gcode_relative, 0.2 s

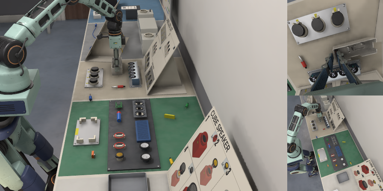R 434 488 42, 1 1 -100, 0 100 1, 16. Base. Camera 466 -1456 894, 5 88 -47, 100 -6 -2

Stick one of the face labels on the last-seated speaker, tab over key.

G91 G1 X0.0 Y0.1 Z1.0
